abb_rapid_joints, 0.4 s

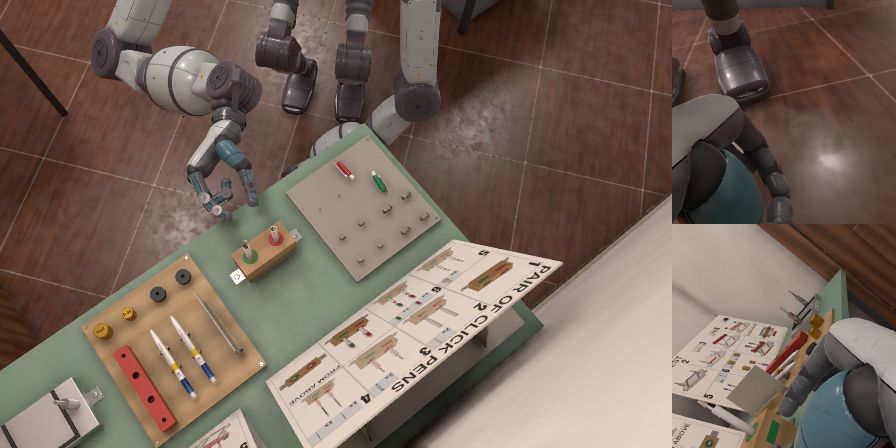R joints 76 30 -46 129 -20 -69 143, 796 -11 853, 74 67 -5, 67 -74 0, 17, tips 21 32 154, 23 84 155, 9 54 93. L joints 63 14 -83 60 53 -88 -117, 343 100 39, -1 37 -93, 100 2 0, 0, tips 24 -46 133, 28 -65 136, 9 -55 85. Torso joints 170. Base. Camera 1156 226 1838, -34 -5 -94, -17 99 0
T_ROB_R: MoveAbsJ [75.8,29.6,-45.6,128.5,-19.6,-69.2,142.7], vmax, fine, tool0;
T_ROB_R: g_MoveTo 17.0;
T_ROB_R: Set_thumb [21.4,31.7,153.5];
T_ROB_R: Set_index [22.8,83.8,154.9];
T_ROB_R: Set_middle [8.5,54.5,93.2];
T_ROB_L: MoveAbsJ [62.6,13.8,-82.5,60.0,53.3,-87.9,-116.6], vmax, fine, tool0;
T_ROB_L: g_MoveTo 0.0;
T_ROB_L: Set_thumb [24.2,-46.2,133.2];
T_ROB_L: Set_index [27.8,-64.9,135.7];
T_ROB_L: Set_middle [8.9,-54.6,84.6];
Set_torso [170.1];
Set_base [0.0,0.0,0.0];

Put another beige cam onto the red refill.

T_ROB_R: MoveAbsJ [75.1,29.8,-45.9,128.1,-20.3,-68.5,143.2], vmax, fine, tool0;
T_ROB_R: g_MoveTo 16.9;
T_ROB_R: Set_thumb [21.6,31.7,153.6];
T_ROB_R: Set_index [22.3,84.1,155.1];
T_ROB_R: Set_middle [8.5,55.1,93.1];
T_ROB_L: MoveAbsJ [61.7,13.4,-81.0,59.4,52.2,-88.6,-117.3], vmax, fine, tool0;
T_ROB_L: g_MoveTo 0.5;
T_ROB_L: Set_thumb [24.5,-48.9,132.2];
T_ROB_L: Set_index [28.7,-62.1,133.9];
T_ROB_L: Set_middle [8.9,-54.7,84.7];
Set_torso [175.6];
Set_base [-0.1,0.1,0.0];
